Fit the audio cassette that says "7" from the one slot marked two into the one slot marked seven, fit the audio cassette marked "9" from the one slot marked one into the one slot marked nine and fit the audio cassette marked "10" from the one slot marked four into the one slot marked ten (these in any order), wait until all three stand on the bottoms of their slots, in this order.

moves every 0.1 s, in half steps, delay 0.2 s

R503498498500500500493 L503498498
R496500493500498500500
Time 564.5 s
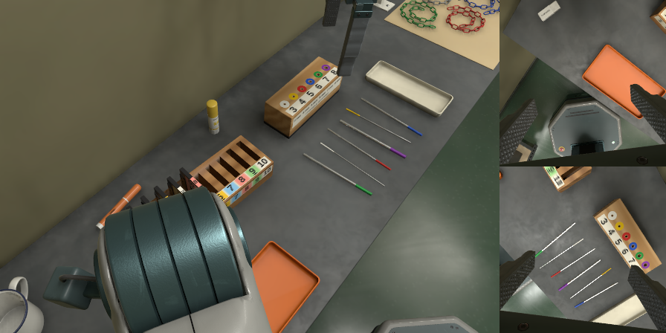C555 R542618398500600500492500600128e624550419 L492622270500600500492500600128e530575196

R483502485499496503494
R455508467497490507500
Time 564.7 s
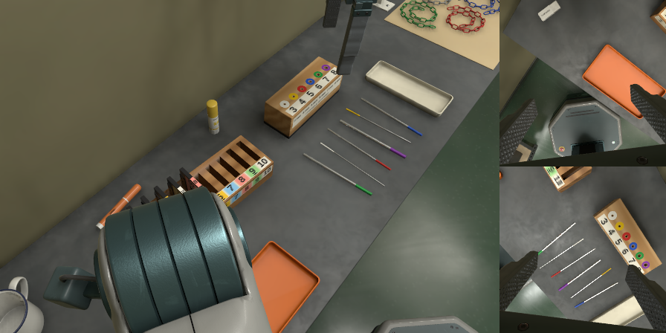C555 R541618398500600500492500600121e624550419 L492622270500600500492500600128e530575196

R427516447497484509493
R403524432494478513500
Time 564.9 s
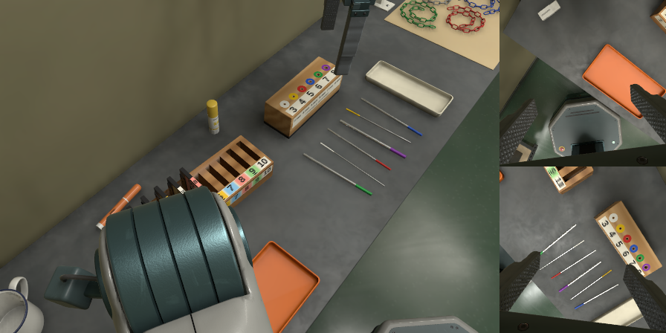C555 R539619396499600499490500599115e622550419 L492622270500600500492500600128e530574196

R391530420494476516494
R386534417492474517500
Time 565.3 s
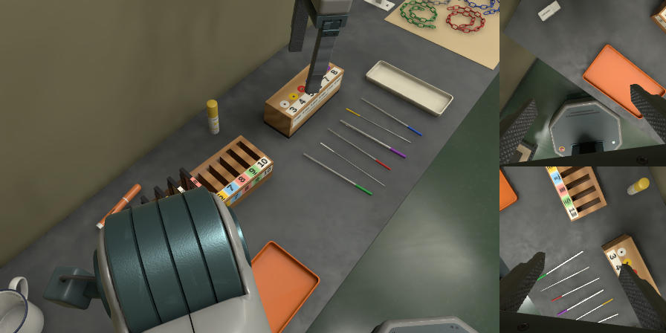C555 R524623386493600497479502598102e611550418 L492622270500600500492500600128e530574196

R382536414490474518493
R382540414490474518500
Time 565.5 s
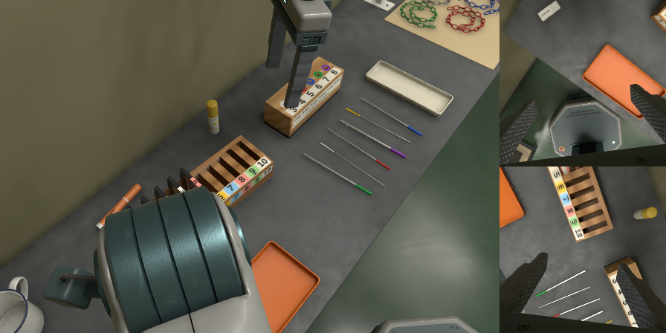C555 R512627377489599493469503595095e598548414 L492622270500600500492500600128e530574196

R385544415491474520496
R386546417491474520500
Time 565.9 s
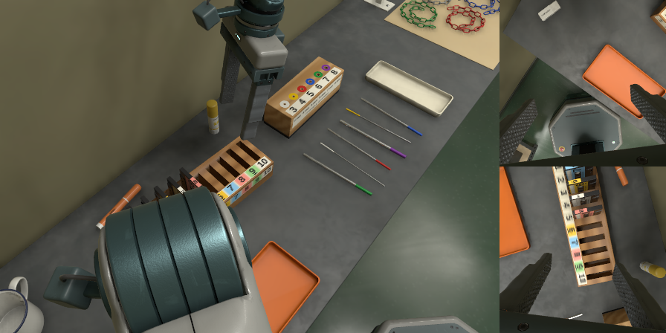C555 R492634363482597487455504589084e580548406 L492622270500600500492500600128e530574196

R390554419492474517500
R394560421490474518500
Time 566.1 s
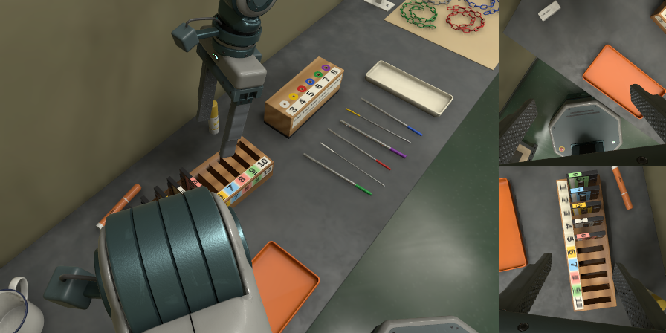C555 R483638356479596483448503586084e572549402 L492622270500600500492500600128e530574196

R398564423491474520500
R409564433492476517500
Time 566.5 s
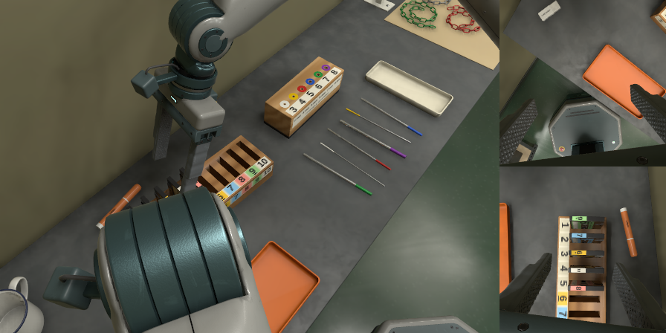C555 R465649344474593475436502577084e556557395 L492622270500600500492500600128e530574196

R463532469497490509500
R480518480497494507500
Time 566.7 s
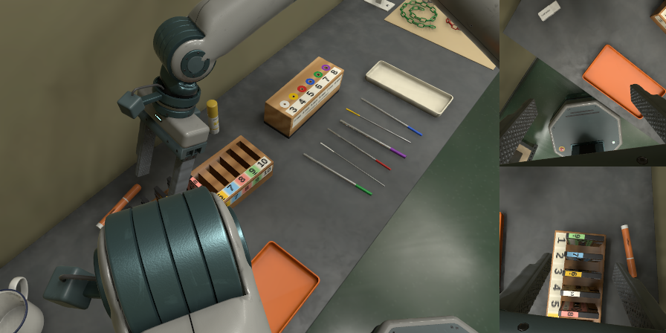C555 R459654340472592472432501573084e551562392 L492622270500600500492500600128e530574196

hold
hold
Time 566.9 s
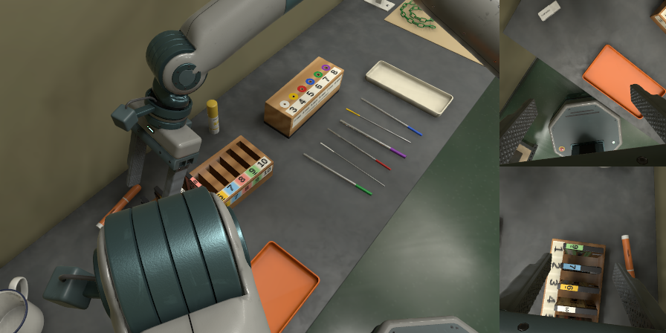C555 R457656338471591471430501572084e549564391 L492622270500600500492500600128e530574196

hold
hold
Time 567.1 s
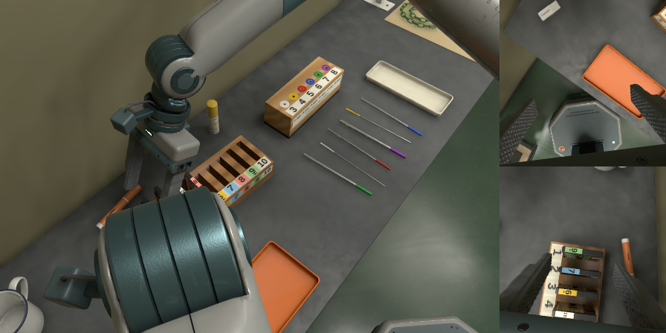C555 R456657338470591470430500571084e549564391 L492622270500600500492500600128e530574196

hold
hold
R505494497
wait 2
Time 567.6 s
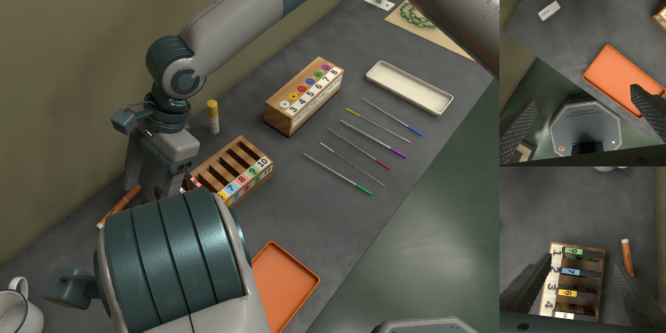C555 R456657338470591470430500571084e549564391 L492622270501600500492500600128e530574196

hold
hold
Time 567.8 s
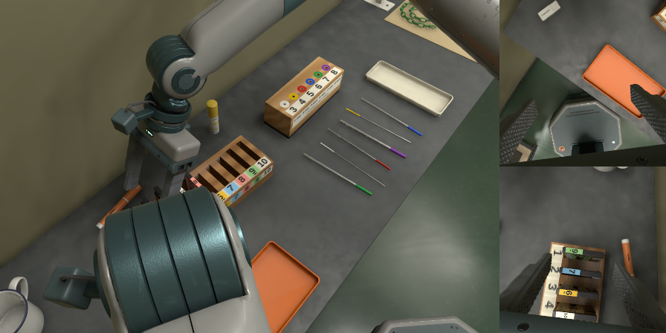C555 R457656337470591470430500571084e549564391 L492622270501600500492500600128e530574196

R502508499
R503520498
R503542498
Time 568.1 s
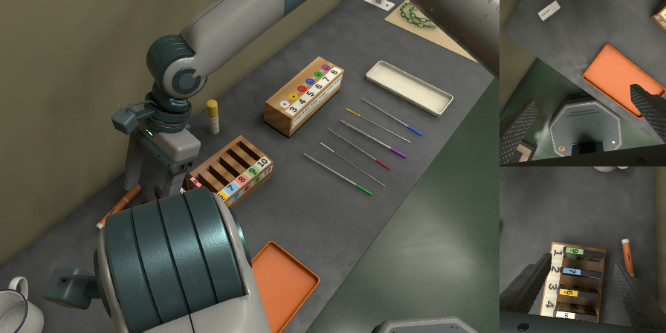C555 R457656337470591470430500571084e549564391 L492622270501600500492500600128e530574196

R503556498502500499500
R503560498
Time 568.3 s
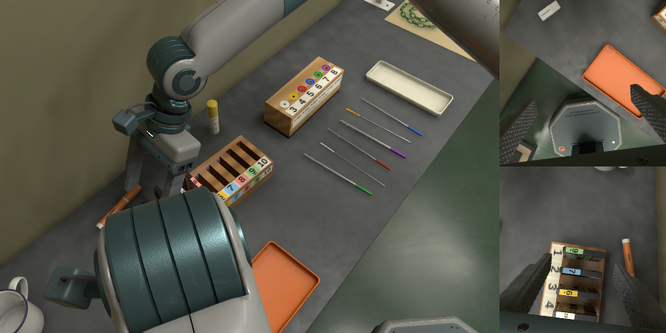C555 R457658337470591471430500571084e549565391 L492622270500600500492500600128e530574196

R502552499
R503538498
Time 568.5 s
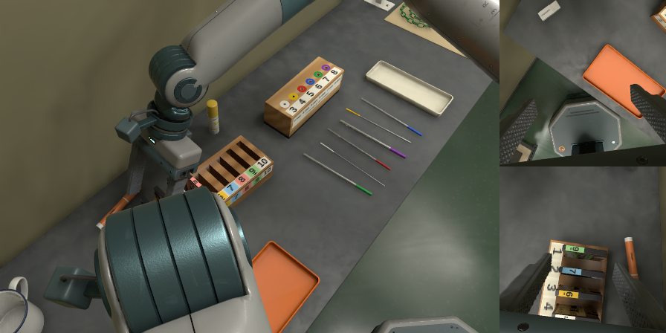C555 R457664337471591471430500571084e547568390 L492622270500600500492500600128e530574196

R504524499
hold
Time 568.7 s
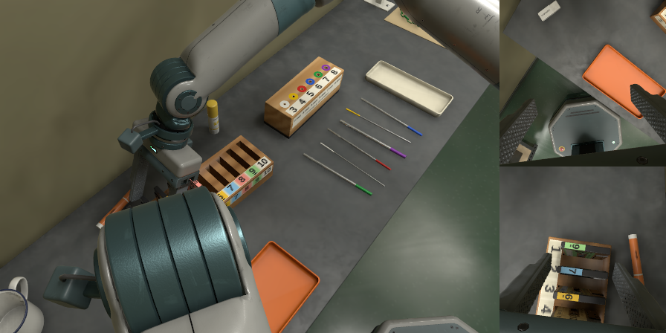C555 R457668337471591471430500571084e546569390 L492622270501600500492500600128e530574196

R502502499
hold
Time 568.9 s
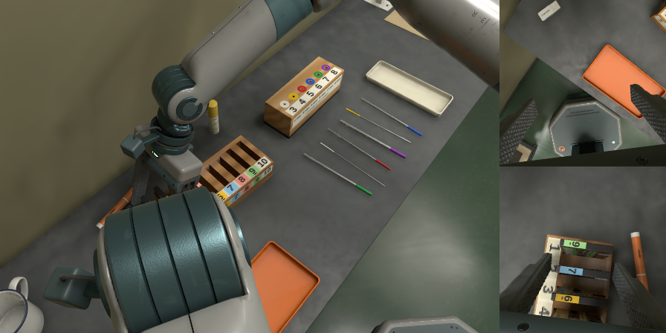C555 R457671337471591471430500571084e546570390 L492622270501600500492500600128e530574196

R502498499501500502468
R503498498
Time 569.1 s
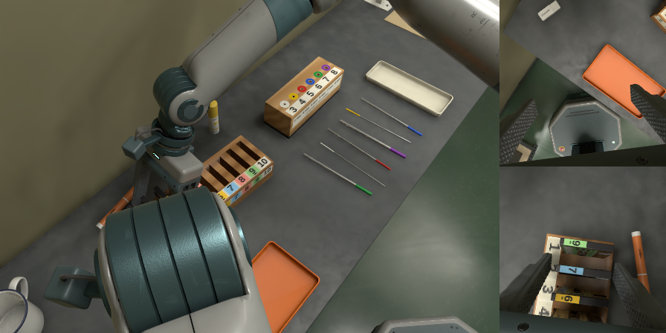C555 R457671337471591471430500571084e546570390 L492622270500600500492500600128e530574196

hold
hold
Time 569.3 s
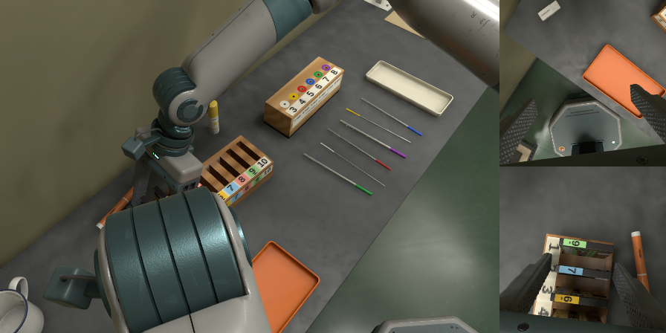C555 R457671337470591471430500571067e546570390 L492622270500600500492500600128e530574196

hold
hold
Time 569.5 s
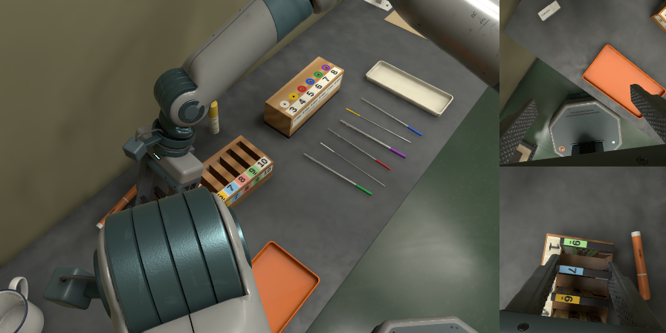C555 R457671337470591471430499571063e546570390 L492622270500600500492500600128e530574196

R502482499e497496495
R502466499e498488494
R502442499e508476497
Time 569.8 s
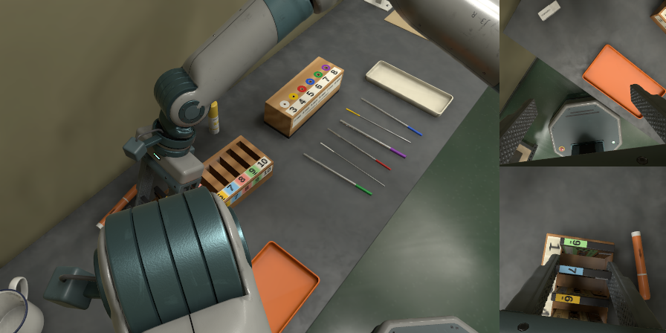C555 R457671337470591471430500571063e546570390 L492622270501600500492500600128e530574196

R503422498e512472500
R503400498e517464501
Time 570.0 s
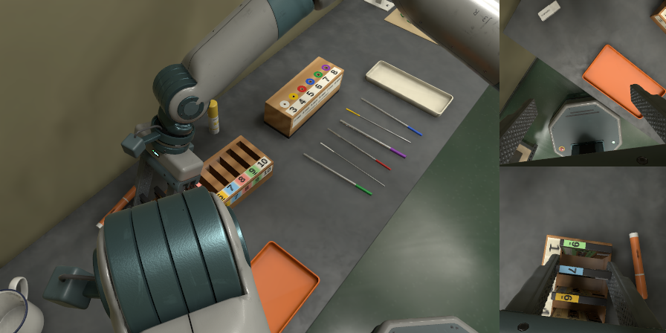C555 R457667337470591471430499571063e547567390 L492622270501600500492500600128e530574196

R508388502e522460505
R526388519e539460520
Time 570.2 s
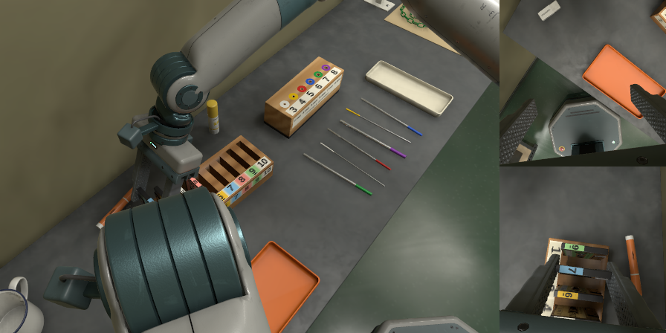C555 R457659338470591471430499571063e549564390 L492622270501600500492500600128e530574196

R549402542e558466541
R572434567499498498500e577486564
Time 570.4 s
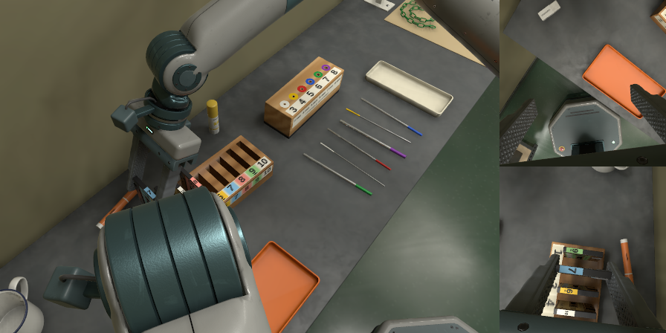C555 R457652338470591471430499571063e550562391 L492622270501600500492500600128e530574196

R589462585e588502576
R597486590
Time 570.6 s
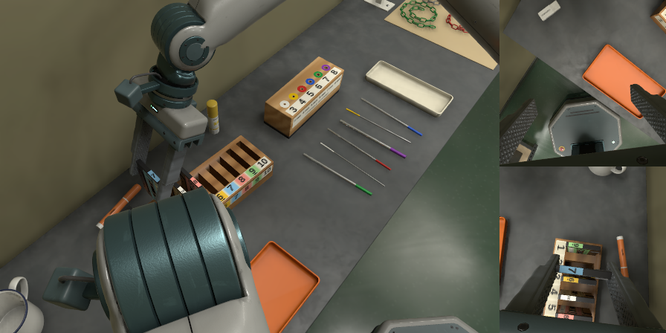C555 R463643343470591471430499571063e558557397 L492622270501600500492500600128e530574196

R595500588
R586518578
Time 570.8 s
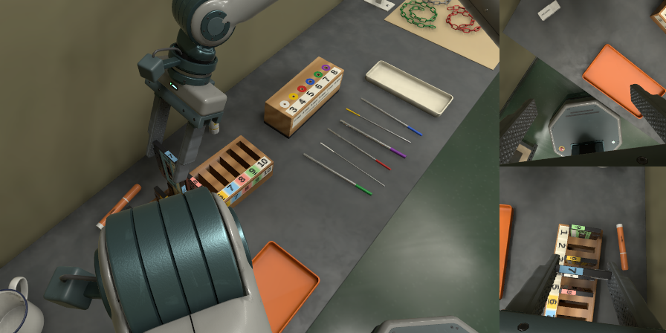C555 R471641351470591470430500571063e567558404 L492622270501600500492500600128e530574196

R573536565
R550554544
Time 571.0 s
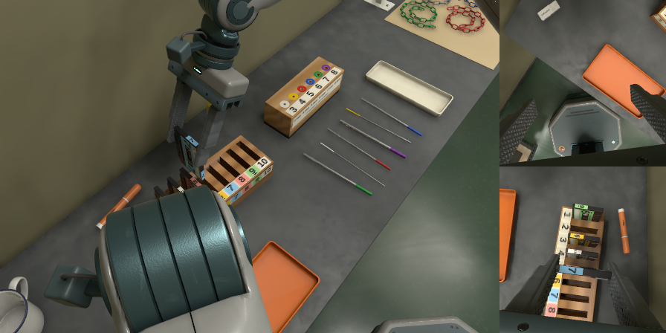C555 R478642359470591470430500571063e575561411 L492622270501600500492500600128e530574196

R530564524
R513560508
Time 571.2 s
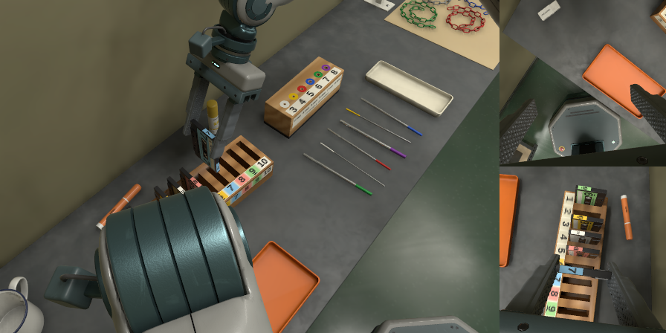C555 R483646363470591470429500571063e580565415 L492622270500600500492500600128e530574196

R506550501
R504534499
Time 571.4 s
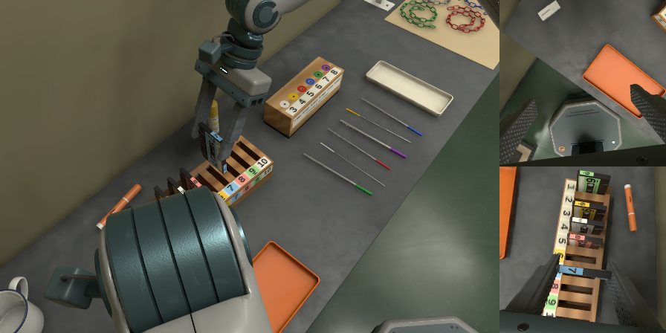C555 R484652364471591471429500571063e580567416 L492622270501600500492500600128e530574196

R503522498
hold
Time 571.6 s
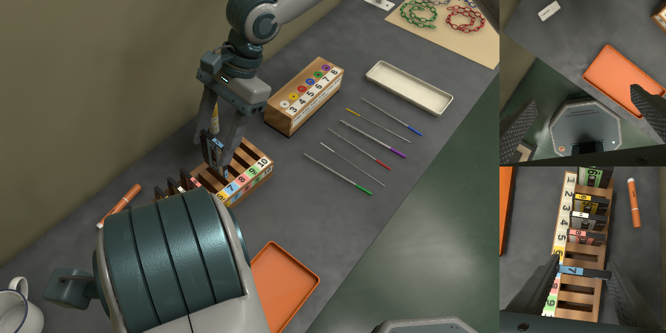C555 R484656365471591471429500571063e579568416 L492622270501600500492500600128e530574196

hold
hold
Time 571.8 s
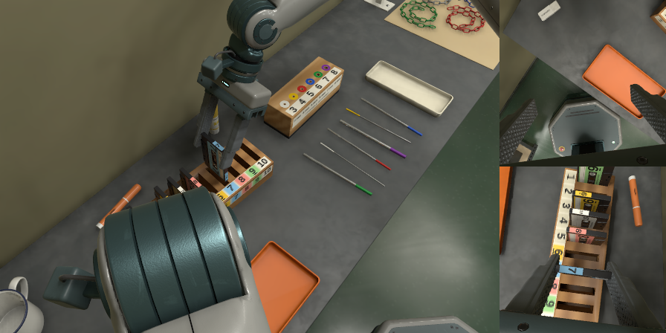C555 R485657365471591471429500571063e579569416 L492622270500600500492500600128e530574196

hold
R502500499
R502504499498502501500
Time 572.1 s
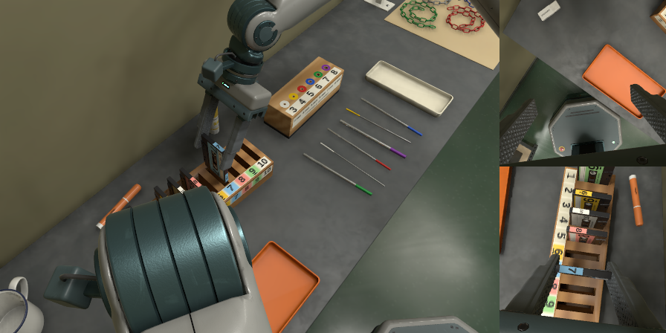C555 R484657365471591471429500571063e579569416 L492622270500600500492500600128e530574196

R500508500
R502510499
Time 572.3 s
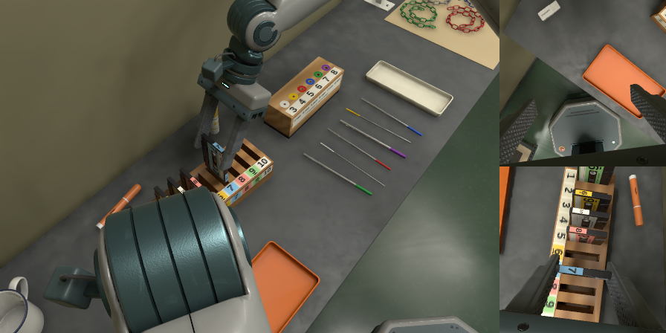C555 R484658365471591471430500571063e579569416 L492622270500600500492500600128e530574196

R502510499
R503512498
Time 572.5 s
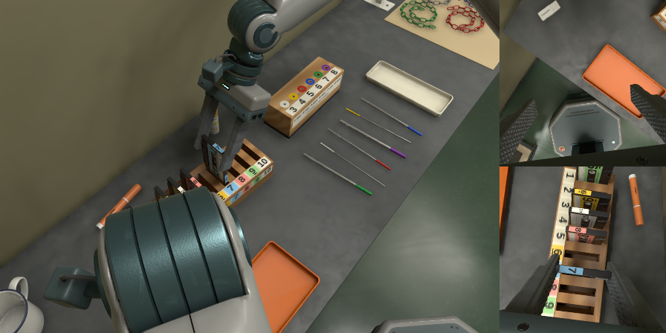C555 R484659365470591470430501571063e579570416 L492622270500600500492500600128e530574196

R503512498
R503512498
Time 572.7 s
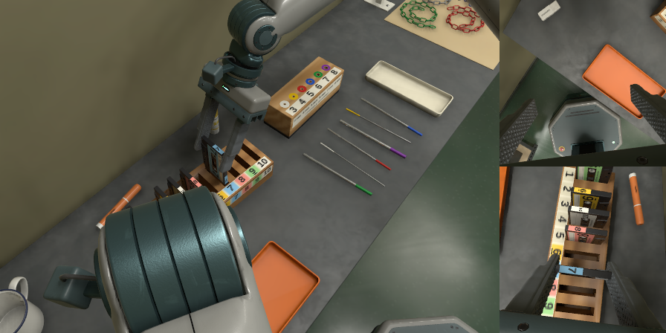C555 R484660365470591470430501571063e579570416 L492622270500600500492500600128e530574196

R502512499
R502512499
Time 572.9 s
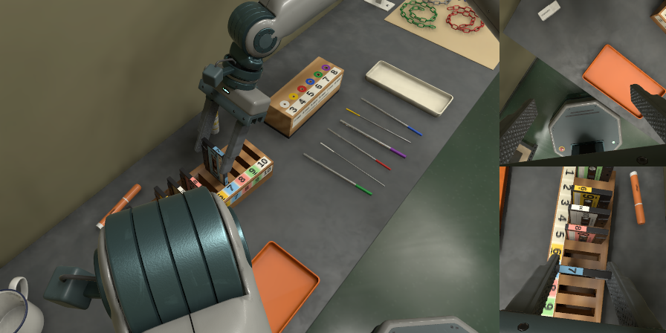C555 R484661365470591470430501571063e578570416 L492622270500600500492500600128e530574196

R502512499
R502512499
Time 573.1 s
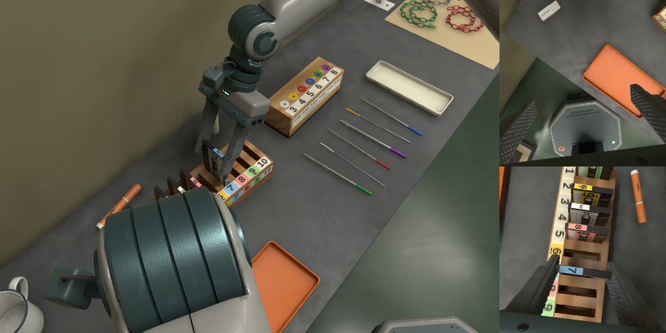C555 R484663365470591470430501571063e578571416 L492622270500600500492500600128e530574196

R503512498
R503512498
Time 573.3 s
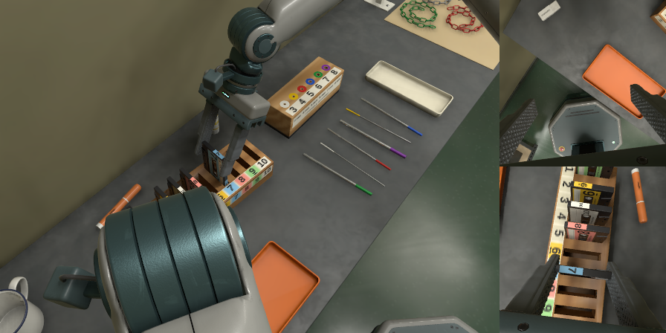C555 R484664365470591470430501571063e578571416 L492622270500600500492500600128e530574196

R503510498
R502510499
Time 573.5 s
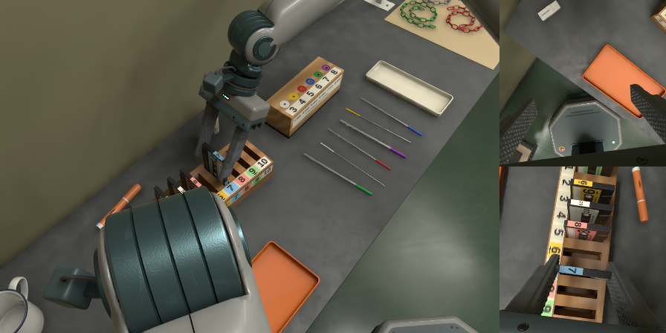C555 R484665365470591470430501571063e577572416 L492622270500600500492500600128e530574196

R502510499
R502512499
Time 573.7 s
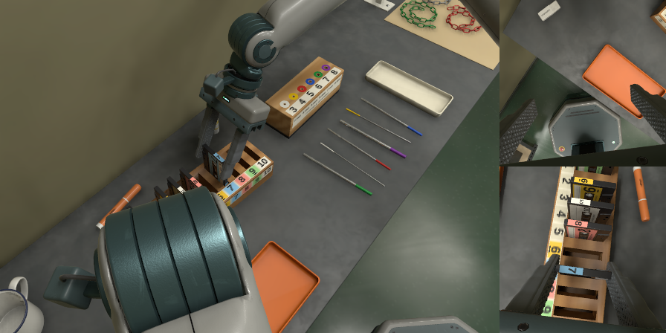C555 R484666365470591470430501571063e577572416 L492622270500600500492500600128e530574196

R503512498
R503512498
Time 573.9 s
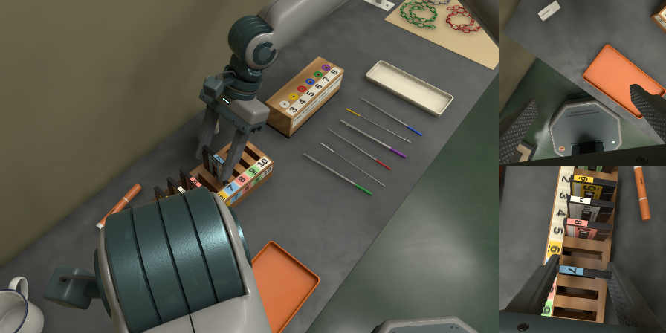C555 R484668365470591470430501571063e576572416 L492622270500600500492500600128e530574196

R503512498
R503512498
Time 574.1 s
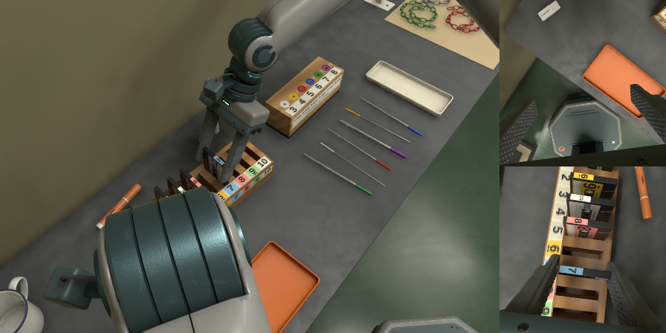C555 R484669365470591470430501571063e576573415 L492622270500600500492500600128e530574196

R503510501
R502506499
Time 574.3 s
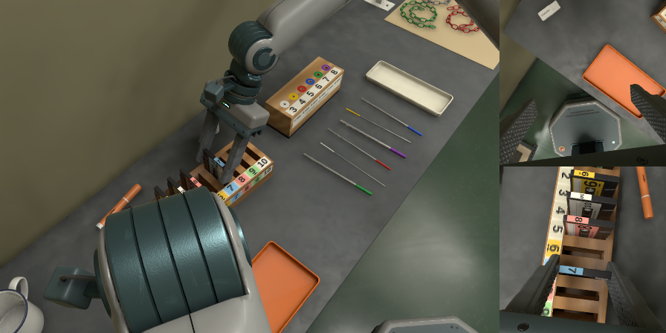C555 R484670365470591470430501571063e576573415 L492622270500600500492500600128e530574196

hold
R503500498
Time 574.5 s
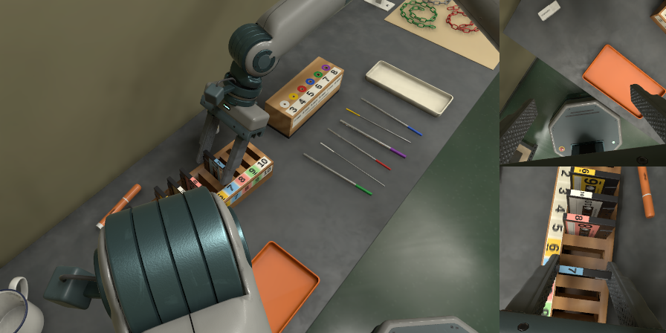C555 R484671365470591470430501571063e576573415 L492622270500600500492500600128e530574196

hold
hold
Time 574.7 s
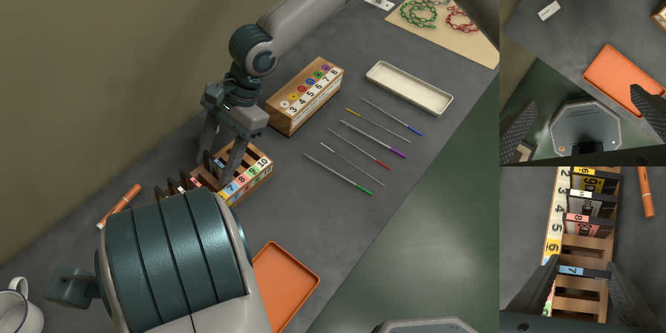C555 R484671365470591471430500571063e575573415 L492622270500600500492500600128e530574196

R503500498500500500521
hold
hold
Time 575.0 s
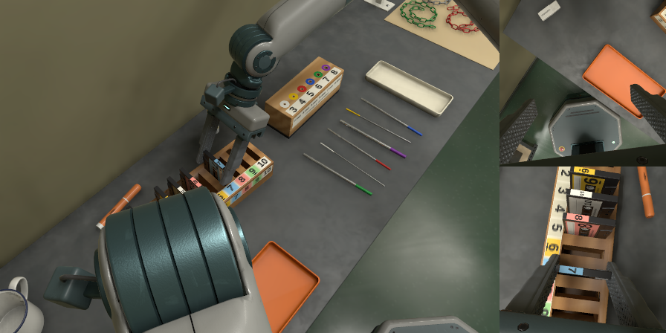C555 R484671365470591470430500571064e576573415 L492622270500600500492500600128e530574196

hold
R503490498
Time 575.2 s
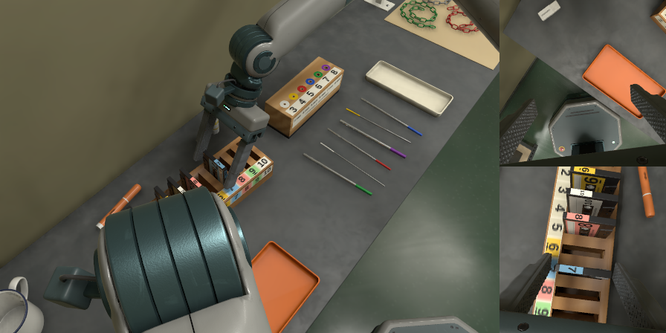C555 R484671365470591470430500571084e575573415 L492622270501600500492500600128e530574196

R502476499
R498448494
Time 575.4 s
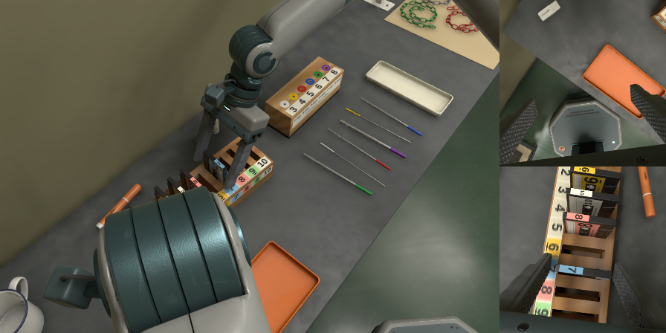C555 R484671365470591470430500571084e576573415 L492622270501600500492500600128e530574196

R491416487
R472408468
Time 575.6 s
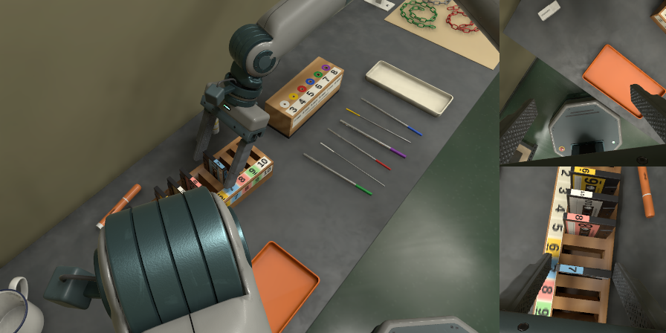C555 R484670365470591470430500571084e576572416 L492622270501600500492500600128e530574196

R446422442
R422452420502500499500
